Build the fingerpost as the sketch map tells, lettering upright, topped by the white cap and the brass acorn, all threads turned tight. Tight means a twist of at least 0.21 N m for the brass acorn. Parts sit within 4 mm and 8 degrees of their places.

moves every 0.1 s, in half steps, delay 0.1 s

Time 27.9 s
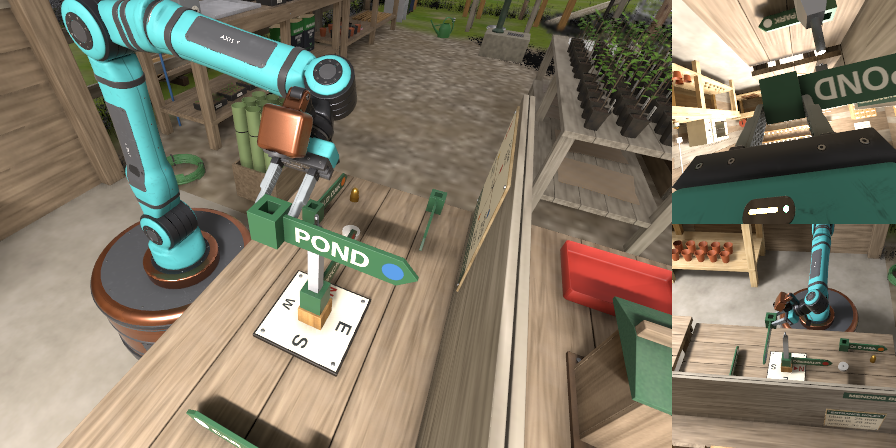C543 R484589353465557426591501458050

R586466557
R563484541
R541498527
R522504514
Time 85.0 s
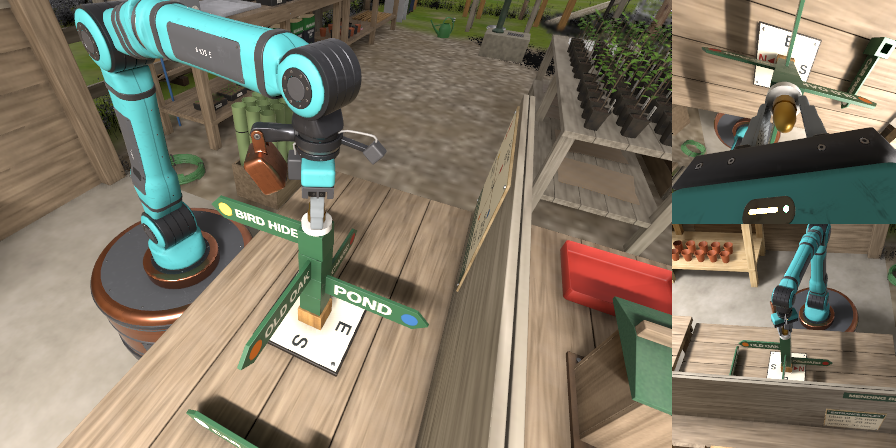C543 R498599360499600500514500401040

R498498501500356500500
R499496502500356500500
R499496502500356500500
R499496501500356500500
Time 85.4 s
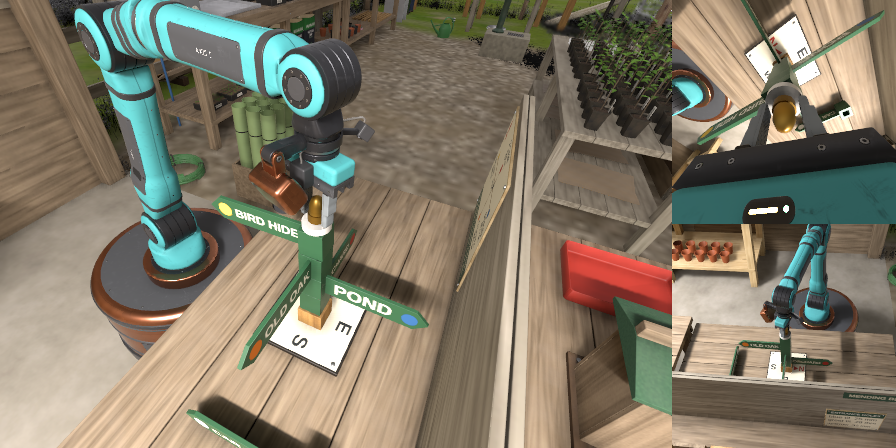C543 R498599360499600500580501440040

R498498501500356500500
R498498501500358500500
R498498500500358498500
R498498502500358498500
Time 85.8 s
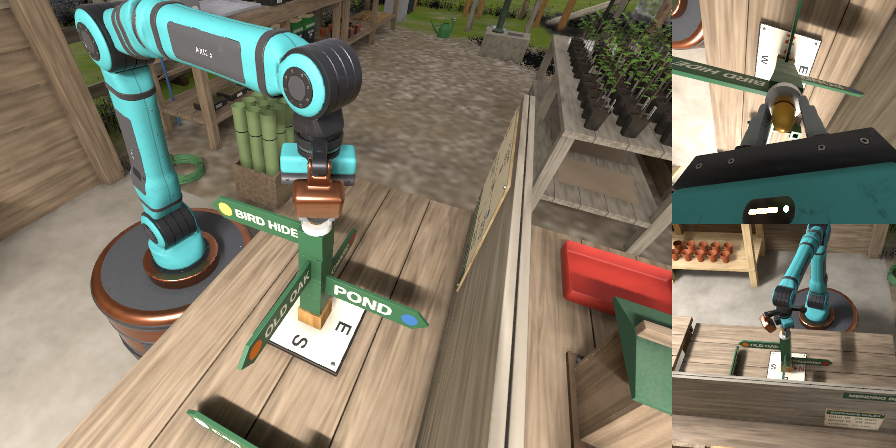C543 R498599360499600500599501514040

R498498501500356498500
R497496501500356500500
R497498500500356500500
R499498501500356500500
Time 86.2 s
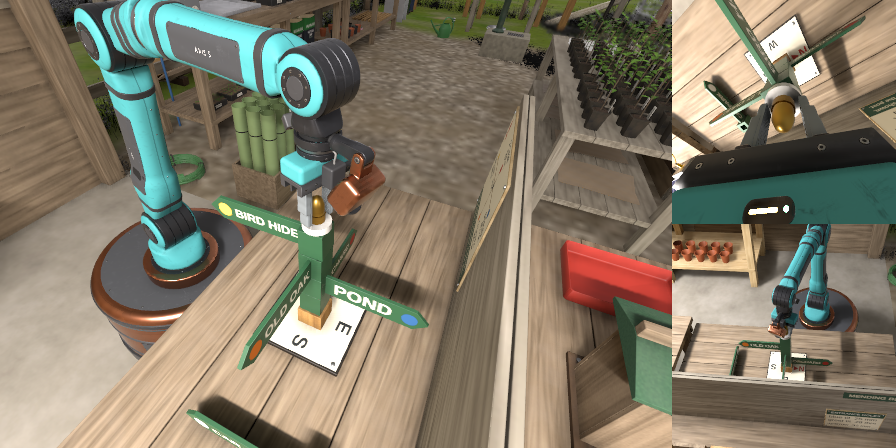C543 R498599360500600500560500580040

R498498501500356500500
R498496501500358500500
R498496500500358500500
R498498502500358500500
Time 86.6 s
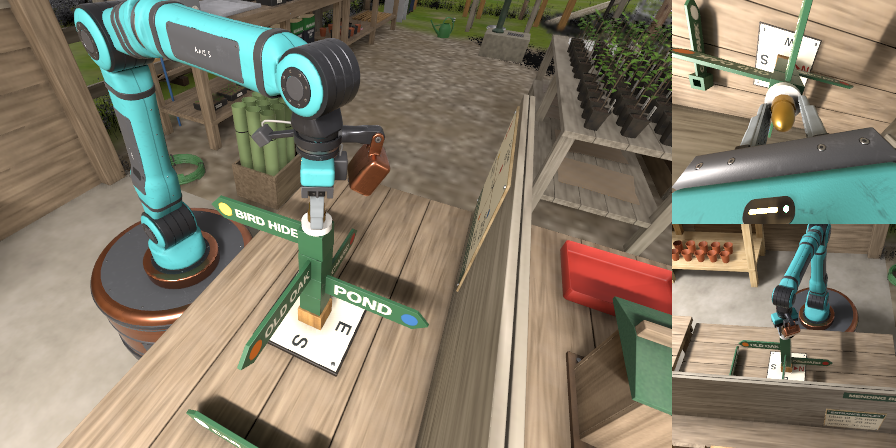C543 R498599360500600500486500599040

R498498501500356500500
R499498502500356500500
R499498502500356500500
R499498501501356501500
